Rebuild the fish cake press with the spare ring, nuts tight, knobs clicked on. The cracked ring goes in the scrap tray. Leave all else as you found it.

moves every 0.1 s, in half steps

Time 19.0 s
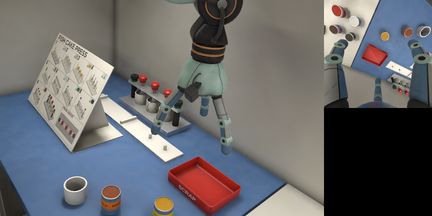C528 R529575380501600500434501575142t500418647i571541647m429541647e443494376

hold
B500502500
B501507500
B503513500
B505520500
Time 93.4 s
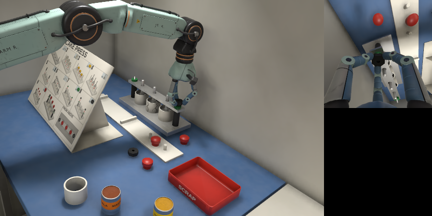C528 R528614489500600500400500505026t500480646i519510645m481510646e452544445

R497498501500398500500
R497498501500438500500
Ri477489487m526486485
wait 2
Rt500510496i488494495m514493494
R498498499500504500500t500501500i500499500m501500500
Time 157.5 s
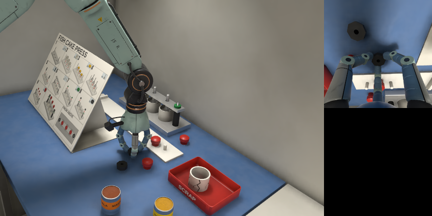C528 R493640444500600500486500599027t500479646i519511646m481510646e440511427

R500474500
R500448500m513493494
R500416500
R500396500
R501386503
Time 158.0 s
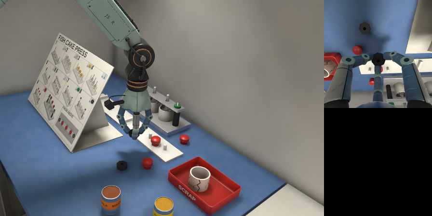C528 R493623444501600500486500599027t500479646i519511646m481510646e432502424

R503388508
R508394527499498502500
R515412554
R522446583
R525478603
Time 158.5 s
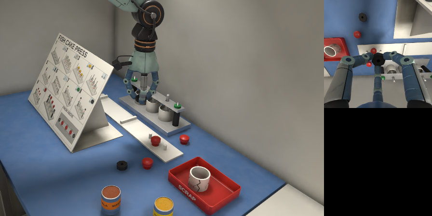C528 R497597458500600499485501599027t500479646i519511646m481510646e424497425

R520498614502498501500m514494494
R513504617502498501500
R500506617500498500500
R488508618
R480506613
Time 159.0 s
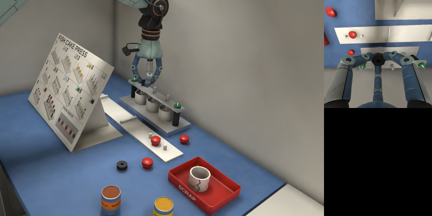C528 R497598491500600499484501599027t500479646i519511646m481511646e431509440

R472504612503498499500
R468504615
R468506616502498501500
R467506612
R468508610500498500500
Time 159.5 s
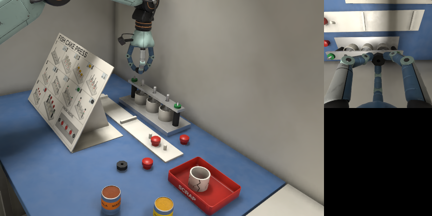C528 R489599522499600499482501598027t500479646i519511646m481511646e431523457

R470520606501498498500
R474536595503498499500
R483546562
R493548527
R499528508
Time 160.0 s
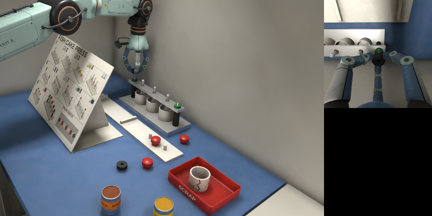C528 R483609539500600500481500598027t500479646i519511646m481511646e430546471

hold
hold
hold
hold
R500502500
R497506501
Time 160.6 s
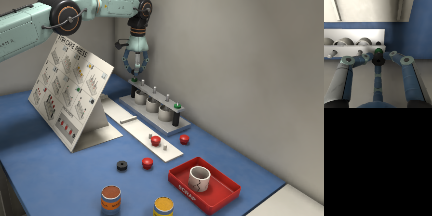C528 R483610540500600500481500598027t500479646i519511646m481511646e430546471

R497510501
R500510500
R500510500
R500512500
R500514500
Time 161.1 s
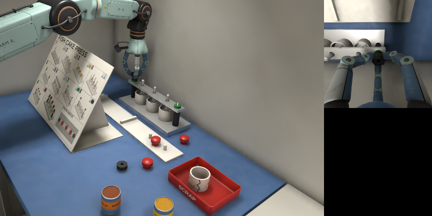C528 R483612540500600500481500598027t500479646i519511646m482511646e430546471

R500510500
R500508500
hold
hold
R499506502500550500500t500512495i483491492m517493492
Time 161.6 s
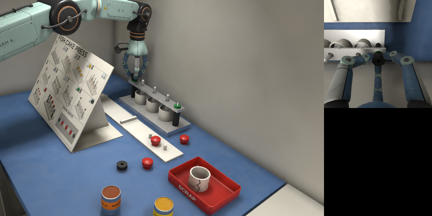C528 R483614540500600500486500599027t500479646i520511646m482511646e430546471

R499504502498600499500t500518491i476487485m524489486
R497504501498616499500t500519491i474487485m524488486
R497504501500616500500
R499504502500620500500
R498504504500618500500
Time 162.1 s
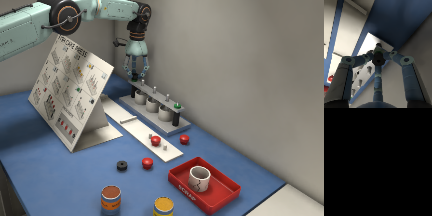C528 R483614539500600500582500558026t500480646i519511646m482511646e430546471

R498504504498620499500
R498504504498618499500
R500504504499620497500
R501502503499610497500
R501502503500568500500
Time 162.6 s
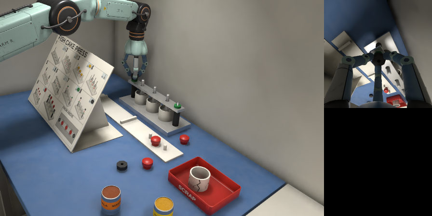C528 R483614540500600500591500459026t500480646i519511646m482511646e430546471

hold
R501502503500504500500i475486485m525488485
hold
hold
R502504501t500514494i480489490m520490490
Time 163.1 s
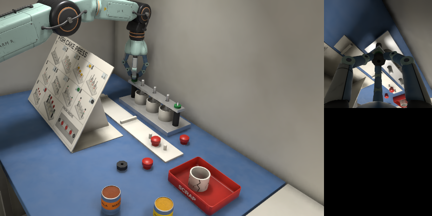C528 R483614540500600500589500454026t500480646i519511646m482511646e430547471

R504504502500496500500t500505498i493496497m507497497
R504502502500488500500t500499500i501500500m499501500
R504504502500476500500t500497500i503502500m498502500
R502504501500444500500t500495500i505502500m497503500
R502504501500410500500t500491500i508504500m494505500
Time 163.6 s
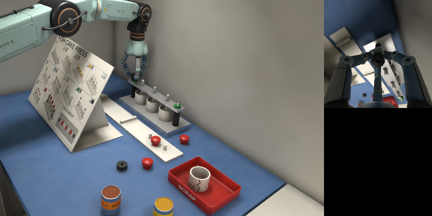C528 R483614540500600500599500485034t500476646i522513646m478513647e430547471

R500500500500394500500i506503501m494505500
R500500500502392501500m496503500
R500500500502394501500m499501500
R500500500500394500500
R500500500499394502500t500500501
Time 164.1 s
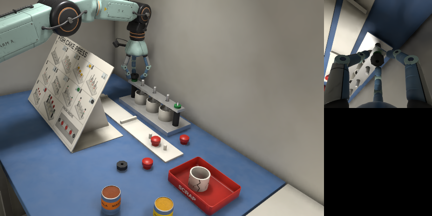C528 R483614540500600500565500576046t500469646i527516647m473516647e430547471

R500500500499392502500
R500502500502392501500
R500498500502392501500
R500500500500392500500
R500502500500392500500
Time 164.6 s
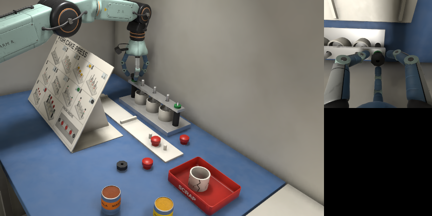C528 R483614540500600500467500595046t500469647i527516647m473516647e430547471

R500500500501392503500
R500500500501394503500
R500500500500392500500
R500498500500394500500
R500500500502394501500
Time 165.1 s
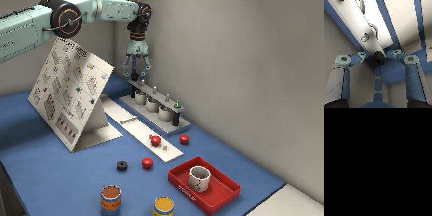C528 R483614540500600499405500531046t500469647i527516647m473516647e430548471

R500502500502394501500
R500498500502394501500
R500500500502402501500
R500500500500438500500
R500500500500478500500
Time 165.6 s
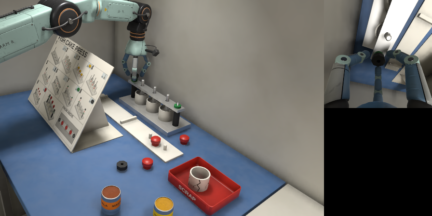C528 R483614540500600500416500446046t500469647i527516647m473516647e430547471

hold
hold
R500500500500502500500t500507500i494496500m505497500
R500500500500504500500t500512500i489494500m510494500
R500500500500510500500m510494500
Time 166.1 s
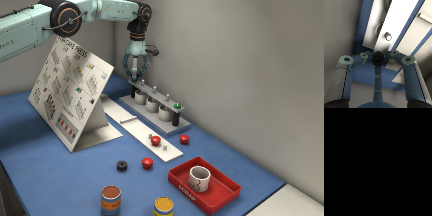C528 R483614540500600500415500448032t500477647i521512647m479513647e430547471

R500500500500524500500t500506498i492495497m507495498
R500502500498558499500t500511494i484491491m514492492
R500502500498590499500t500512493i483491490m515491491
R500500500498604499500t500513494i482491490m516490491
R500498500501608498500t500515493i479489488m518489490
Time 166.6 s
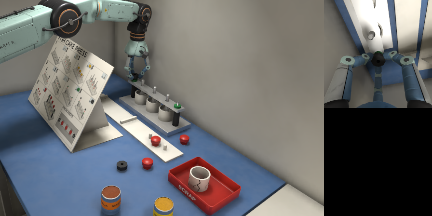C528 R483614540500600500401500517027t500479646i520510646m482511646e430548471

R500498500501608498500t500517491i476488486m520487488
R500498500498606499500t500518491i475487485m521487487
R500498500498608499500
R498498499500606500500
R498498499500608500500
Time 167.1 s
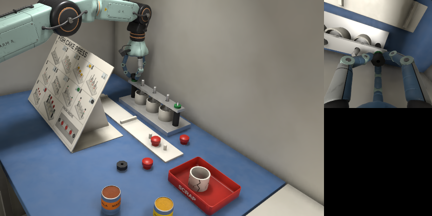C528 R483614540500600500463500593026t500479646i519510646m482511645e430547471

R499498502498606499500
R499498502498608499500
R497498501500608500500
R499498502501608498500
R499498502499608497500
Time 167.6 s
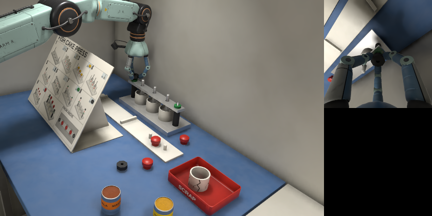C528 R483614540500600500561500580026t500479646i519510646m482510645e430547471

R499498502498606499500
R499498502500606500500
R499498502501608498500
R499498502501608498500i477488486
R498498504500608500500
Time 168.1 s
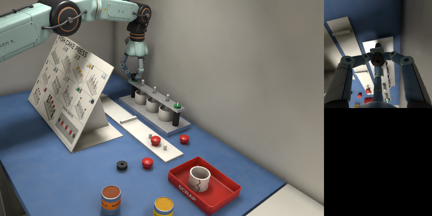C528 R483615540500600500600500491026t500479646i518511646m481510645e430547471

R500498504500600500500
R501498503500564500500
R499498502500524500500
Ri479486487m523488487
hold
R500500500500500500500
hold
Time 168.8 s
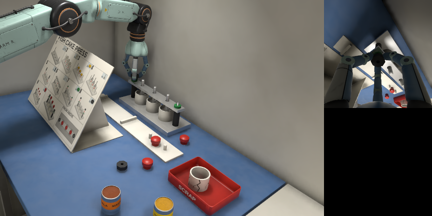C528 R483615540499600500588500453026t500479646i518511646m481510645e430547471

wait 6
Ri480486488m522489487
R500498500500498500500t500509496i490493495m511494495
R500498500501494498500t500499500i500500501m500500501
R500498500501488498500t500498500i502501500m498501500
R500498500500478500500t500496500i504502500m497502500
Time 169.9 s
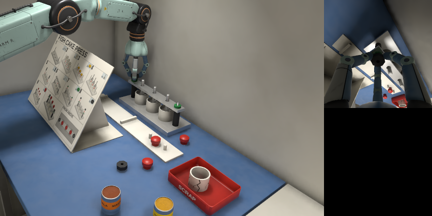C528 R483614540500600500590500456029t500478646i519512646m480511646e430546471

R499500502499444502500t500492500i506503499m494504499
R500500500500410500500t500492500i508503500m494505500
R500500500502394501500i505502501m496503501
R500498500501394503500
R500500500500392500500
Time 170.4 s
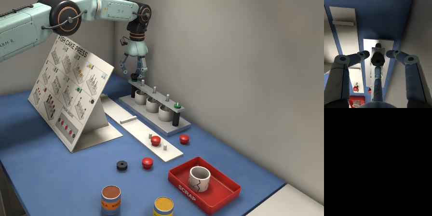C528 R483614540500600500593500536046t500469646i527515647m473515646e430547471

R500502500500394500500
R500500500502392501500
R500500500501394503500
R500498500500394500500
R500500500500394500500
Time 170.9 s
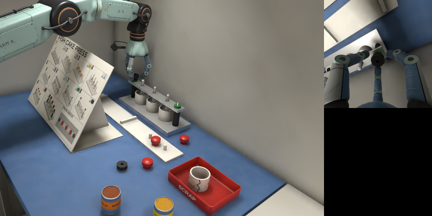C528 R483614540500600500519500598046t500469646i527515647m473515647e430547471

R500500500500392500500
R500502500502394501500
R500500500501394503500
R500498500500392500500
R500500500500394500500
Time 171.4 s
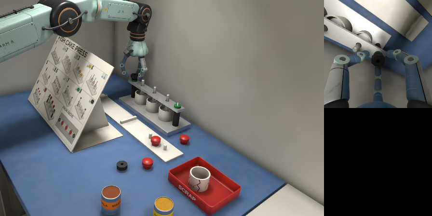C528 R483614540500600500426500567046t500469646i527515647m473515647e430547471

R500500500500392500500
R500500500502394501500
R500500500502392501500
R500500500500394500500
R500500500500400500500
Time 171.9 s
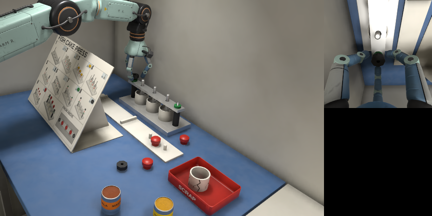C528 R483614540500600500404500471046t500469646i527515647m473515647e430547471

R500500500500438500500
hold
hold
hold
Rt500511501i489494500m511494500
R500500500500504500500
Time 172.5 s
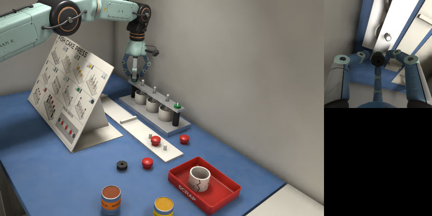C528 R483614540500600500415500447043t500470646i526515647m475514647e430546471

R500500500500510500500t500511501i493496500m507496500
R500500500500522500500i498499499m504498499
R500500500500558500500t500507496i488494494m510494494
R500502500500592500500t500514492i479489489m518488489
R500500500500604500500t500513493i480490490m517489490
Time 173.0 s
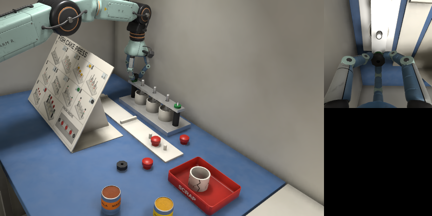C528 R483614540500600500401500486027t500479647i520511647m482511646e430546471

R500498500498606499500t500515493i477489488m520487489
R500498500498606499500t500519490i473487484m524485485
R500498500500608500500
R500498500500604500500
R500498500498606499500t500519490i473487484
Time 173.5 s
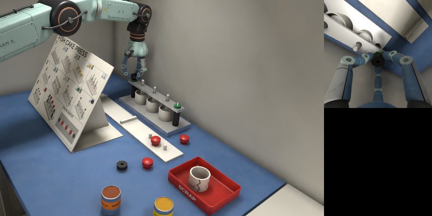C528 R483615540500600500437500577026t500479646i519510647m482511646e430547471

R500498500498606499500
R500498500499608497500
R500498500499608497500
R500498500500606500500
R500498500500608500500
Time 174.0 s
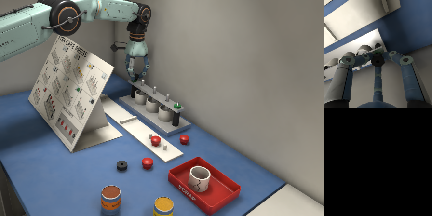C528 R483615540500600500533500594026t500479646i519510646m482511646e430546471

R500498500498606499500
R500498500498606499500
R500498500498606499500
R500498500498606499500
R500498500500606500500i473488484m524485485
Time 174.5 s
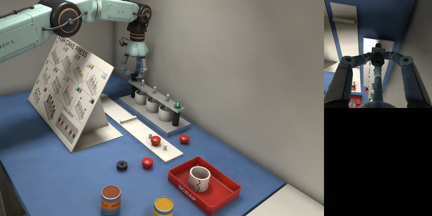C528 R483615540500600499598500522026t500479646i519510646m482511646e430548471

R500498500501608498500
R500498500498600499500
R500498500498562499500
hold
Rt500517492i477490487m522487487
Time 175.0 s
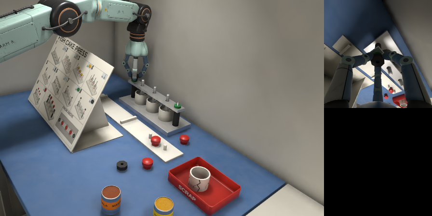C528 R483615540500600499589500455026t500479646i518511646m481510646e430547471

Rt500513494i481492491m518489490
hold
hold
Rt500514494m519489490
R498496499
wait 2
Rt500510495i485493493m515492493
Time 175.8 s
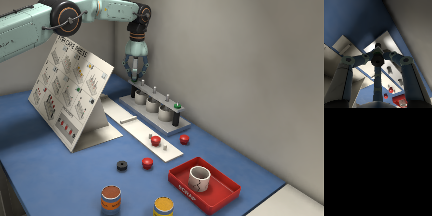C528 R483615540500600499589500455027t500479646i518511647m481510647e430547471

R500498500502496501500t500504499i495498498m505497498
R500498500502490501500t500499500i501500500m499500500
R499498497500478500500t500497500i503502500m498502500
R500498500500444500500t500495500i504502500m496503500
R500498500500410500500t500491500i508504500m493505500
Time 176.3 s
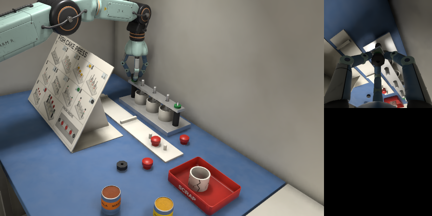C528 R483614540500600500597500476033t500475647i521513647m478512647e430546471

R501500498499394502500t500492500i506503500m494504500
R500500500499394502500t500496500
R500502500502394501500m499501500
R500502500502394501500
R500500500500396500500
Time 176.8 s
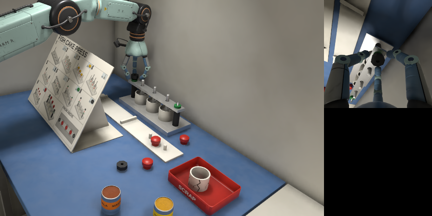C528 R483614540500600500572500570046t500469647i527516647m473515647e430546471

R500500500499392502500
R500498500501394503500
R500500500502394501500
R500500500500392500500
R498500499500392500500
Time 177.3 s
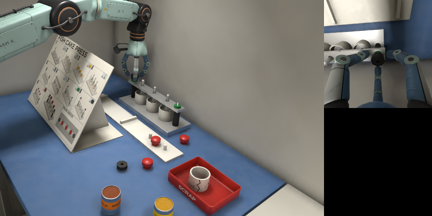C528 R483614540500600500488500599046t500469647i527516647m473515647e430547471

R500500500502394501500
R500500500502394501500
R500500500500394500500
R500500500500394500500
R500500500500392500500
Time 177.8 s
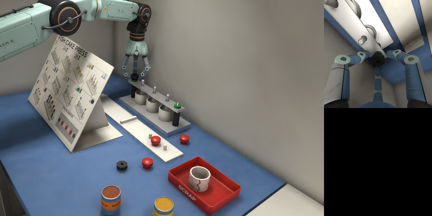C528 R483614540500600500405500532046t500469647i527516647m473515647e430547471

R500500500502392501500
R500500500501392503500
R500500500500400500500
R500500500500440500500
R500498500500478500500
